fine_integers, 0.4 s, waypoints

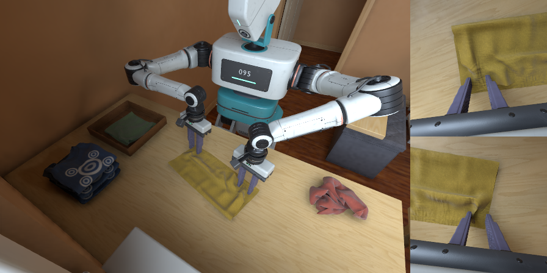R 372 -102 14, 5 -1 -100, -28 -96 0, 34. L 449 155 14, 3 -2 -100, -28 -96 1, 34. Base. Camera 881 220 690, -62 -33 -71, -47 88 0
37215,-10166,1435,31048,-4401,755,3399,44891,15452,1420,31005,-4354,557,3421,0,0,0

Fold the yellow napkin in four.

37098,-10437,1337,30998,-4407,732,3386,45002,15738,1221,31029,-4350,544,3445,0,-3,-1
